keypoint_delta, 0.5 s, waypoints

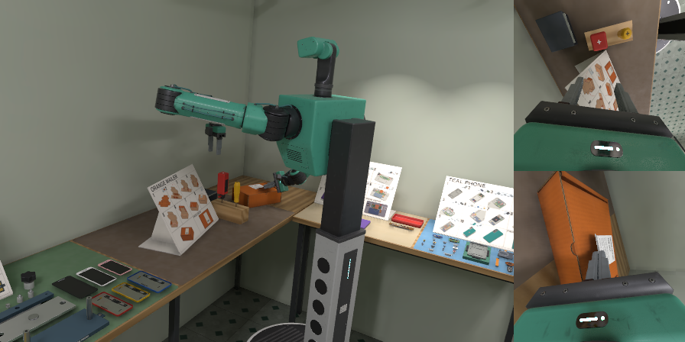R 104 703 2252, -77 47 44, -30 -87 40, 0. L -168 454 1969, 0 100 0, 60 0 -80, 60. Base. Camera 801, 2 26 96, 100 -7 0

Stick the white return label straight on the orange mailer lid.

R505503493504511494496487505 L500500500 B500500500
